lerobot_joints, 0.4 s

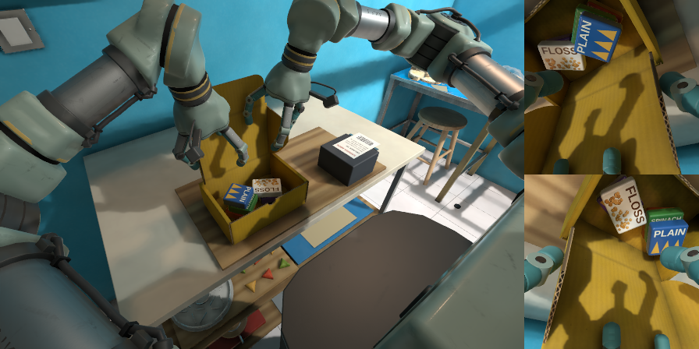R joints 100 31 -78 106 -119 107 129, 500 -69 201, 20 22 -95, -9 97 21, 91, tips 0 -52 147, 45 27 146, -48 28 146. L joints 95 29 -70 106 -128 116 126, 499 68 202, 20 -22 -95, 8 98 -21, 91, tips 0 52 147, 46 -26 147, -48 -27 147. Torso joints 288. Base. Camera 110 213 503, 62 -40 -67, -56 -83 -3
{"right_j1.pos": 100.3, "right_j2.pos": 30.8, "right_j3.pos": -78.4, "right_j4.pos": 106.3, "right_j5.pos": -119.3, "right_j6.pos": 106.9, "right_j7.pos": 129.0, "right_grip.pos": 64, "right_thumb_x.pos": 0.0, "right_thumb_y.pos": -52.1, "right_thumb_z.pos": 146.9, "right_index_x.pos": 45.3, "right_index_y.pos": 26.7, "right_index_z.pos": 146.3, "right_middle_x.pos": -47.7, "right_middle_y.pos": 27.6, "right_middle_z.pos": 146.4, "left_j1.pos": 94.9, "left_j2.pos": 29.2, "left_j3.pos": -70.4, "left_j4.pos": 106.5, "left_j5.pos": -127.6, "left_j6.pos": 116.4, "left_j7.pos": 125.8, "left_grip.pos": 64, "left_thumb_x.pos": 0.0, "left_thumb_y.pos": 52.0, "left_thumb_z.pos": 146.7, "left_index_x.pos": 45.9, "left_index_y.pos": -26.3, "left_index_z.pos": 146.8, "left_middle_x.pos": -48.0, "left_middle_y.pos": -27.2, "left_middle_z.pos": 146.6, "t1.pos": 288.0, "forward.pos": 0.0, "left.pos": 0.0, "turn_left.pos": 0.0}

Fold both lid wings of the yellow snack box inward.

{"right_j1.pos": 100.0, "right_j2.pos": 38.0, "right_j3.pos": -77.3, "right_j4.pos": 105.2, "right_j5.pos": -112.3, "right_j6.pos": 102.2, "right_j7.pos": 102.5, "right_grip.pos": 62, "right_thumb_x.pos": 0.0, "right_thumb_y.pos": -50.9, "right_thumb_z.pos": 145.9, "right_index_x.pos": 45.6, "right_index_y.pos": 27.2, "right_index_z.pos": 146.1, "right_middle_x.pos": -46.4, "right_middle_y.pos": 27.4, "right_middle_z.pos": 146.5, "left_j1.pos": 94.7, "left_j2.pos": 36.4, "left_j3.pos": -69.1, "left_j4.pos": 105.3, "left_j5.pos": -119.7, "left_j6.pos": 110.7, "left_j7.pos": 100.7, "left_grip.pos": 63, "left_thumb_x.pos": 0.0, "left_thumb_y.pos": 52.4, "left_thumb_z.pos": 146.7, "left_index_x.pos": 46.3, "left_index_y.pos": -26.4, "left_index_z.pos": 146.8, "left_middle_x.pos": -46.7, "left_middle_y.pos": -27.0, "left_middle_z.pos": 147.4, "t1.pos": 288.0, "forward.pos": 0.0, "left.pos": 0.0, "turn_left.pos": 0.0}
